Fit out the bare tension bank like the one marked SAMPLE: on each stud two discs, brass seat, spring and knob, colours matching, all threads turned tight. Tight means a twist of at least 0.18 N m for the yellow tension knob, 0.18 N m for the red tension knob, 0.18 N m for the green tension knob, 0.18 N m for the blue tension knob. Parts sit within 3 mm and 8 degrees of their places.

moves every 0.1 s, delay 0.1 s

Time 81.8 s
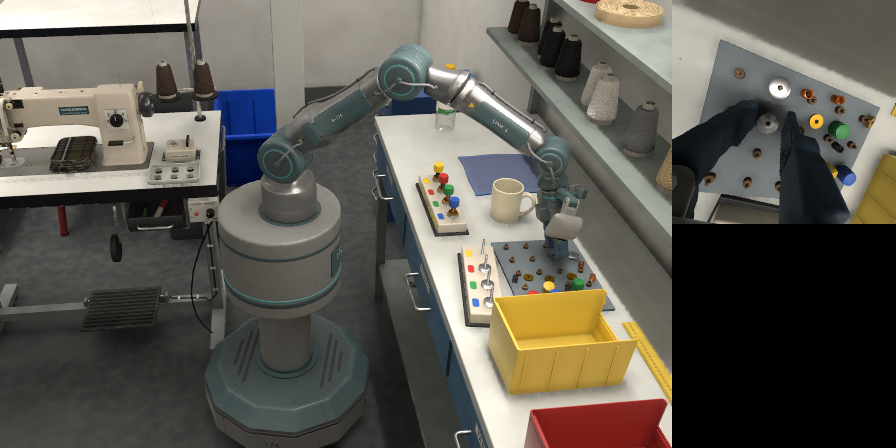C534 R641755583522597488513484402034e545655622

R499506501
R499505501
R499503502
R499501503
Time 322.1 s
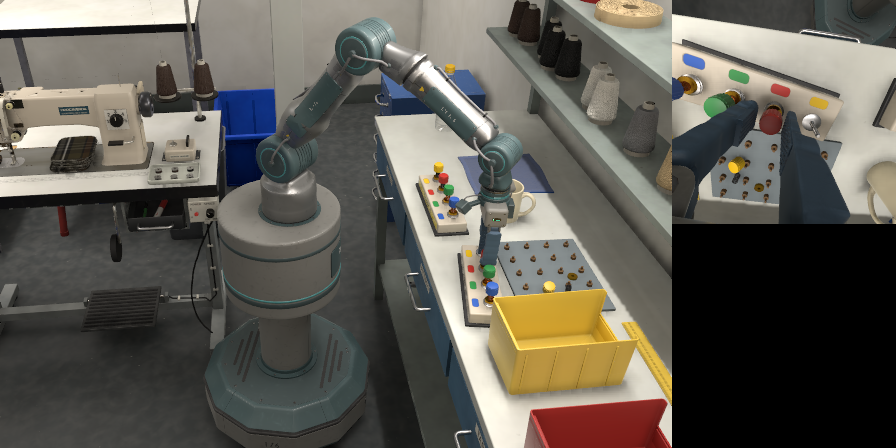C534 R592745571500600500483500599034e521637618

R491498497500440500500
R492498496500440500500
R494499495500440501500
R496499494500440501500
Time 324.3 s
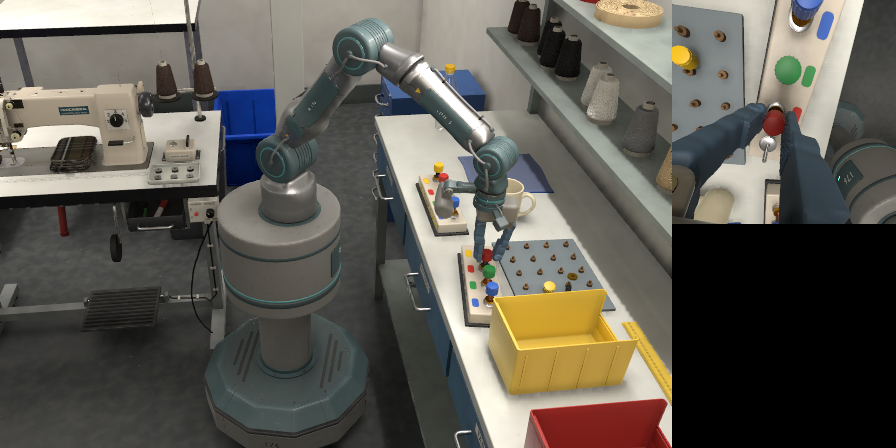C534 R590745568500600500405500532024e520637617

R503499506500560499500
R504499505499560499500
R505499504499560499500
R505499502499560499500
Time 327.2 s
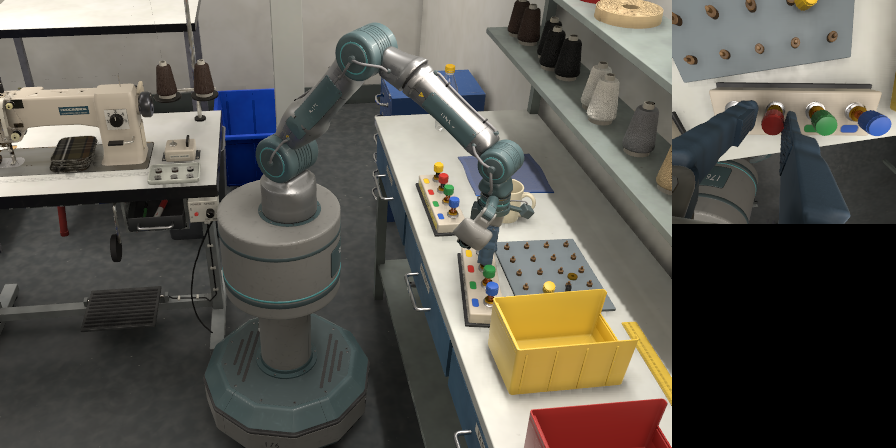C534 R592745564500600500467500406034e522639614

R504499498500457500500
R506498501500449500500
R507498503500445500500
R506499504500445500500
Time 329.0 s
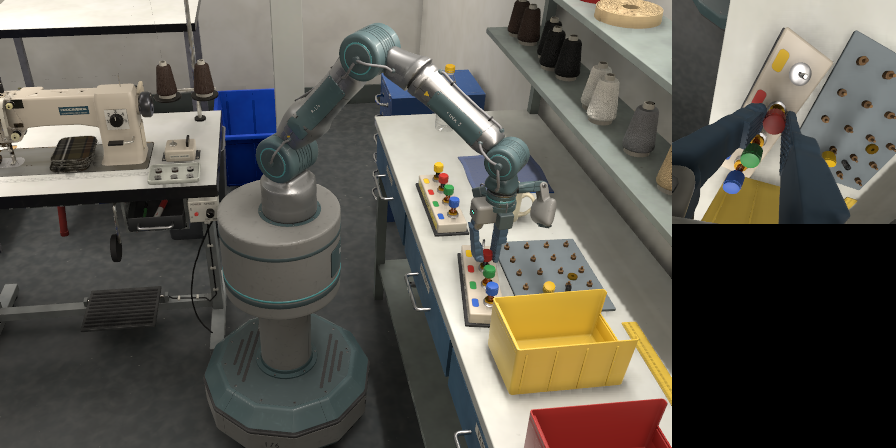C534 R596745568500600500598500519023e524640616

R499498498500537500500
R499498497500536500500
R499498498500524500500
R498498499500511500500
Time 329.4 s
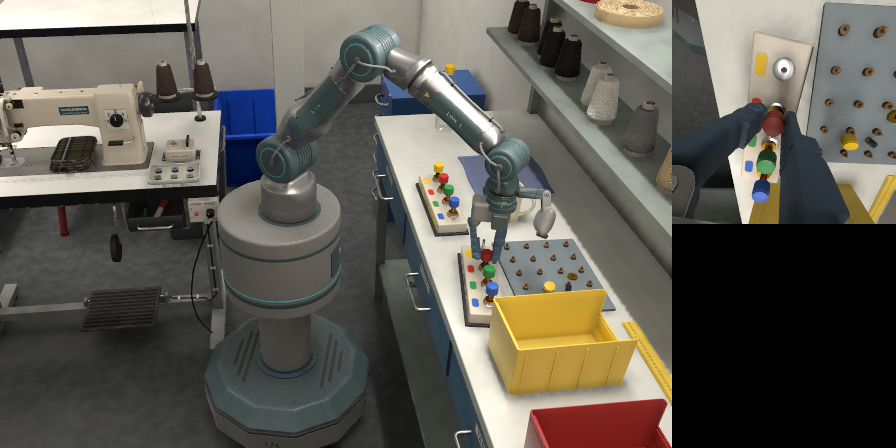C534 R596745567500600500596500473025e524640615

hold
R499498501
R499498501499501501510
R499498501499501501508
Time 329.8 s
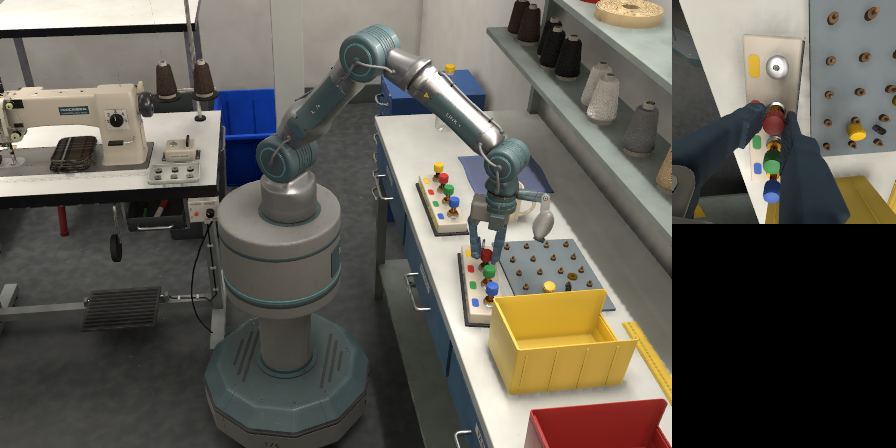C534 R596745566501600500595500469025e524640615

hold
R499499501500501500500
hold
hold
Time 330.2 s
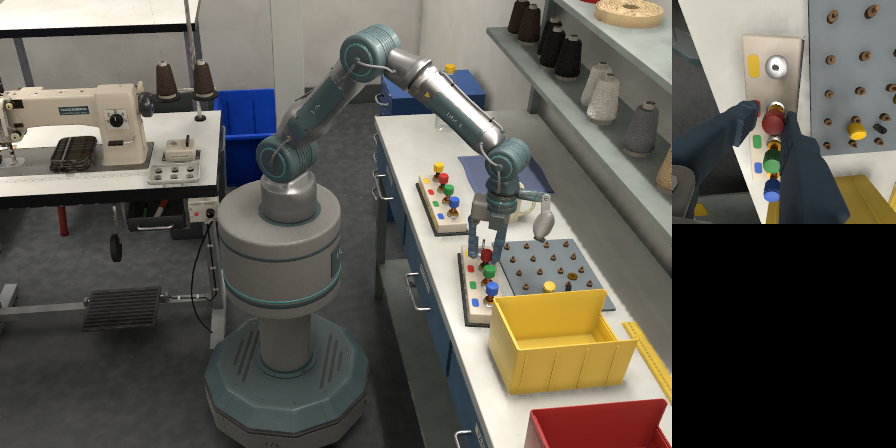C534 R596745566500600500595500468033e524640615

R500496501
R501492500
R501485500
R501481501
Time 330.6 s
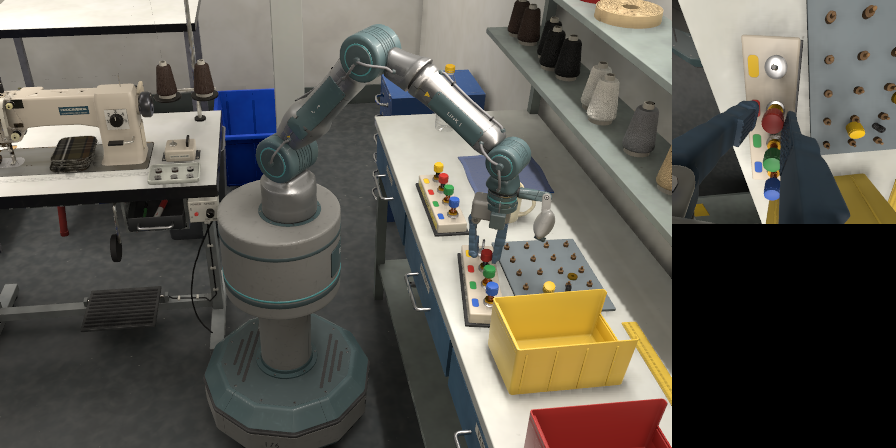C534 R596743566500600500595500468033e524640615

R504481502501503500500
R509485502502506499500
R518491501503511499500
R526496502505515498500
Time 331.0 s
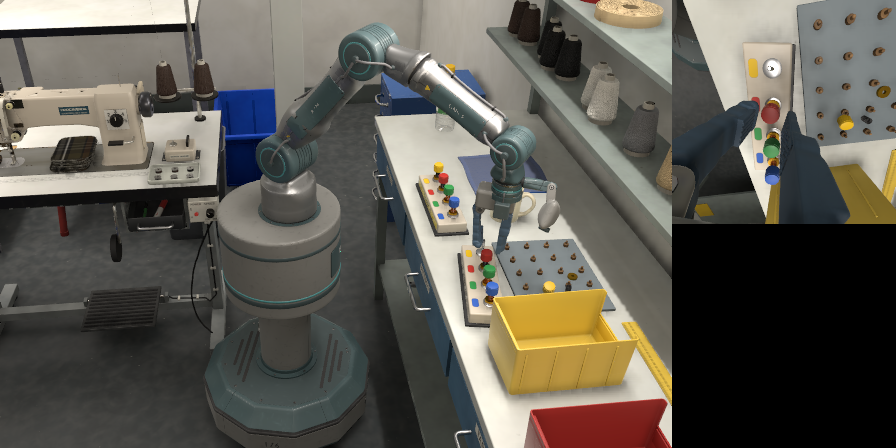C534 R599737566501600502593500463033e525641615

R536502502506521496500
R543505503507525494500
R548508503507528493500
R550509503507529492500
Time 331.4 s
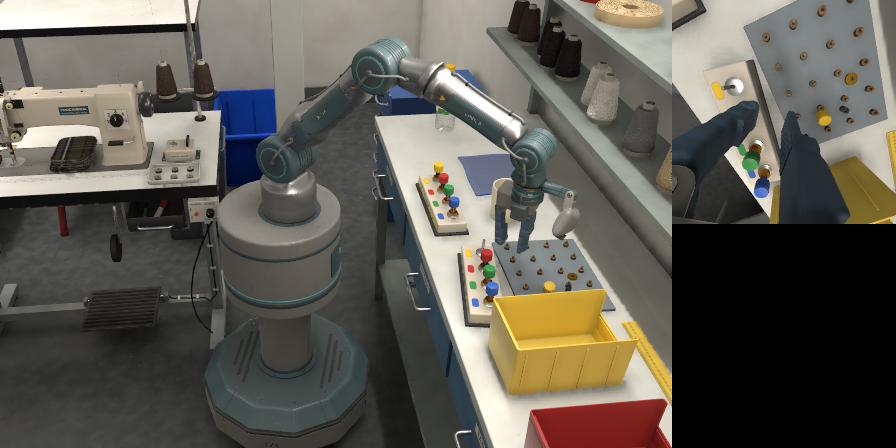C534 R615738567508599510576500435033e534650610

R550511502506529491500
R550512501505529491494
R548513501503528490500
R544513501502526490500
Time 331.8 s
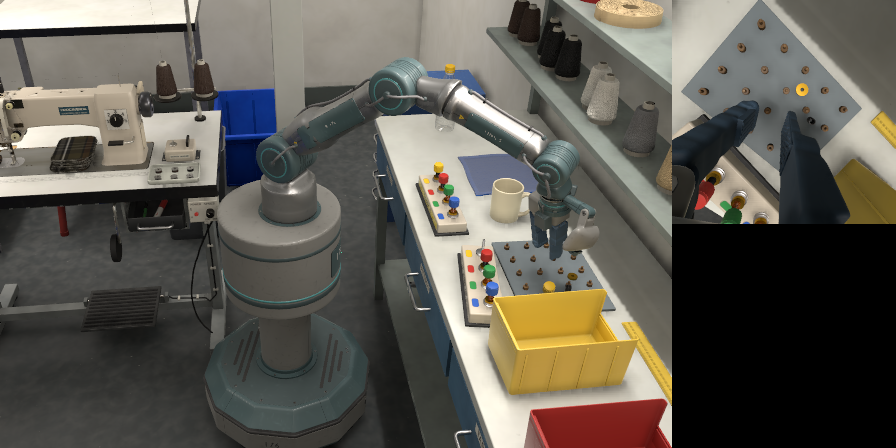C534 R636744567523597512543501410027e543660608

R536511501502521492500
R528510500501516494500
R518509500500511495500
R510507500499507496500
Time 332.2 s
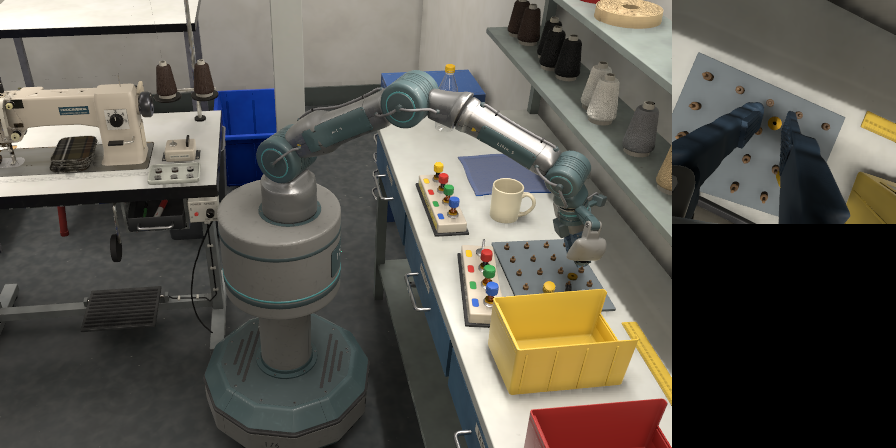C534 R651749568535594506516501401027e548665609

R504504500
R501503501
hold
R499500501
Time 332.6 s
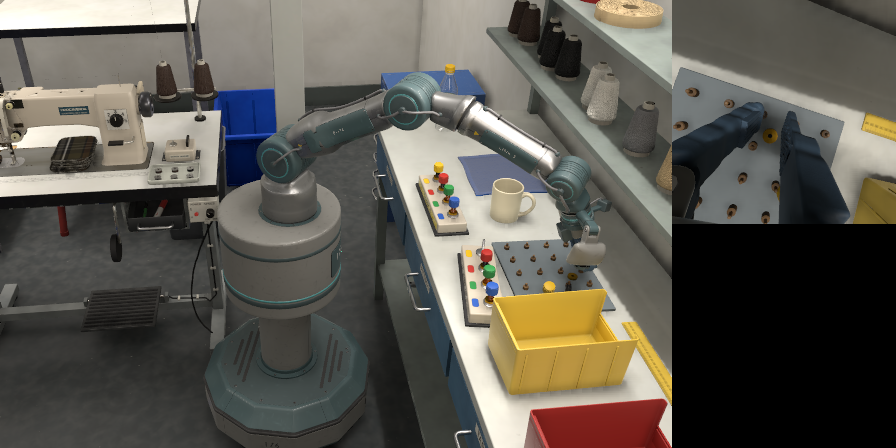C534 R653751567537593504512500401027e548666609

R499499501
hold
hold
hold
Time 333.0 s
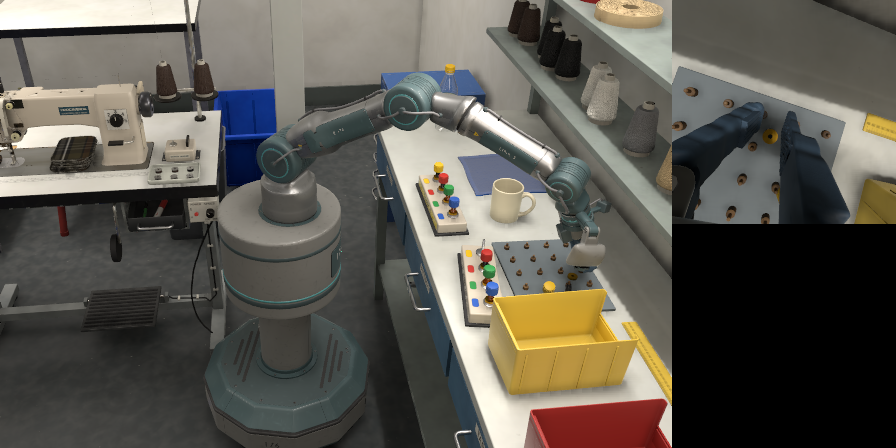C534 R653752568537593504512500401027e548666609

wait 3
R499499503
R499499506
R499500510
R499500511
R499503509
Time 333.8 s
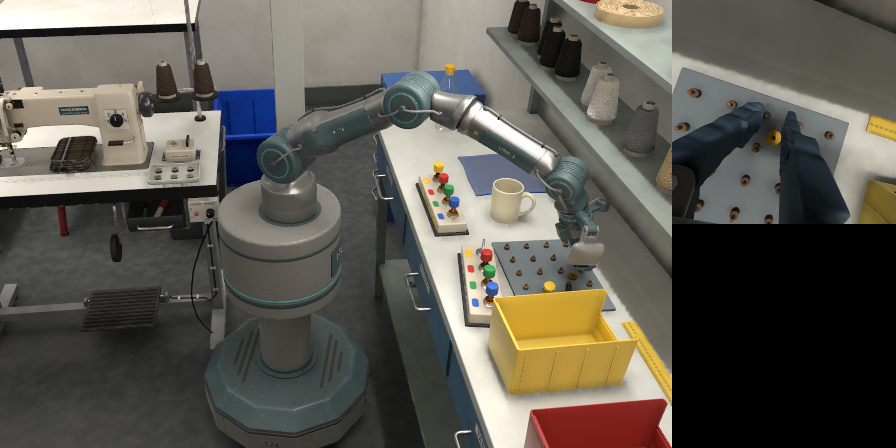C534 R653752570537593504512500401027e548664610

R499506505
R499508502
R499508501
R499508501
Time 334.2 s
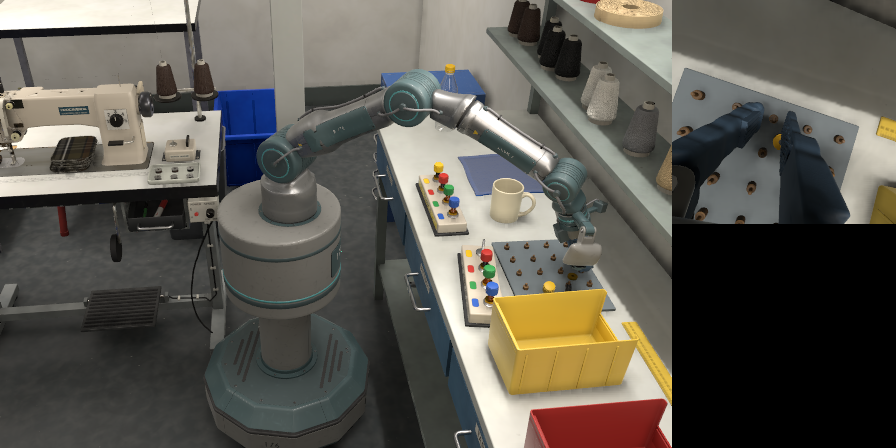C534 R653755572537593504512500401027e548665611

R498507501
R495503500
R491499500
R490498500
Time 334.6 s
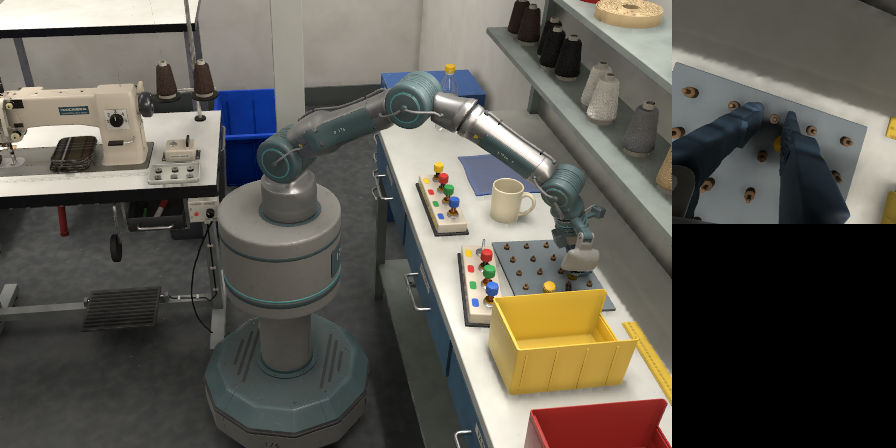C534 R652758571537593504512500401027e548664610

R492499501
R496499501
hold
R500496501
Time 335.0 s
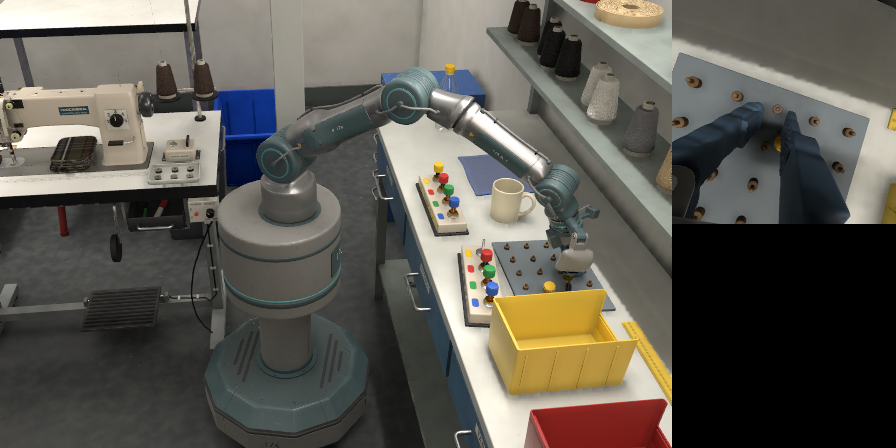C534 R649758571537593504512500401027e547663610

R501494501
R501494501
hold
hold
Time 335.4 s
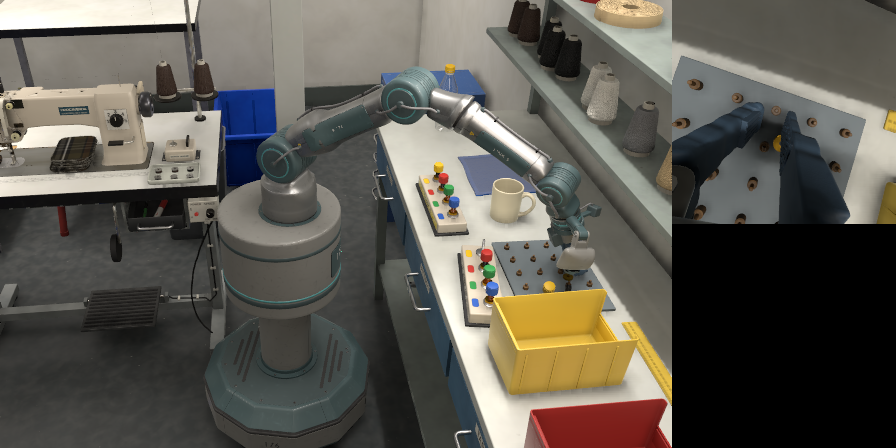C534 R650757571537593504512500401027e547663611

R499493501
R499487501
R499482501500499500500
R499480501499496500500
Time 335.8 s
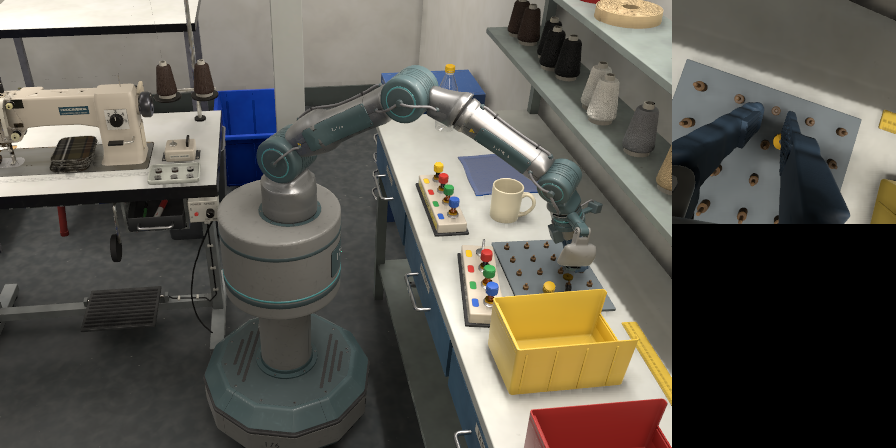C534 R650753571537593504512500401027e546662611

R498484501498491501500
R498490502498485502500
R497496502497478502500
R497497502495473502500
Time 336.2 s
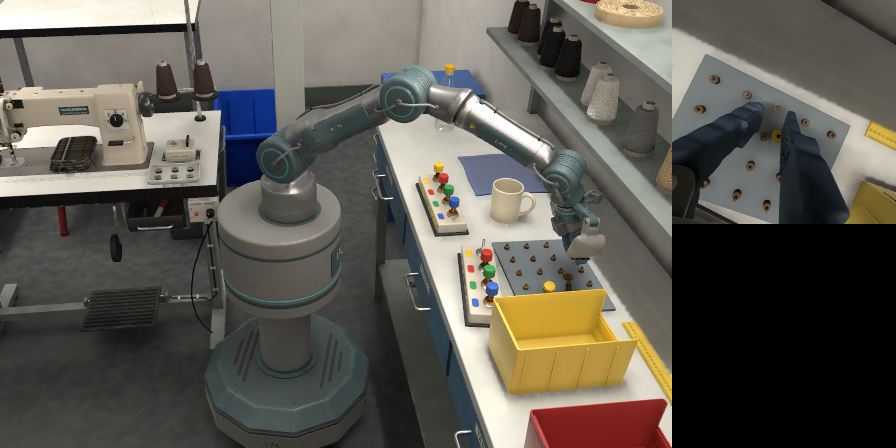C534 R649749572534594509533497406027e546663610

R496499502494470502500
R497501502494468501500
R497501501494468500500
R496501501494468500500
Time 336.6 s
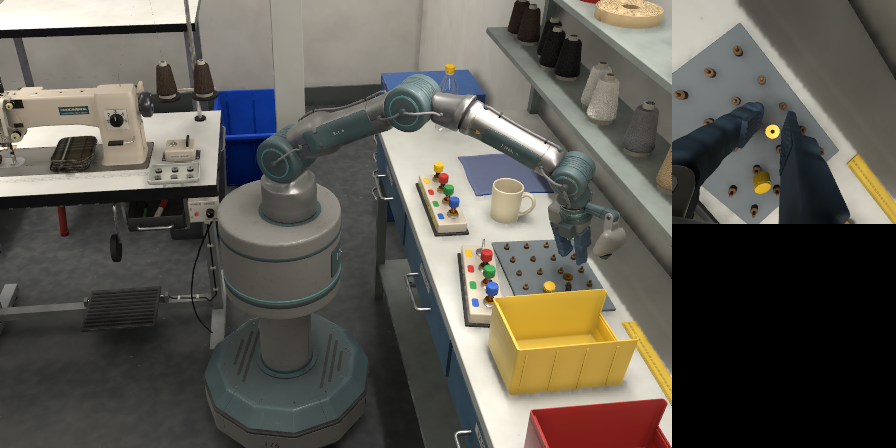C534 R648749572527595514571490430027e549668608

R496501502494467499500
R496502502494467498500
R496501502495468498500
R496501501495468497500
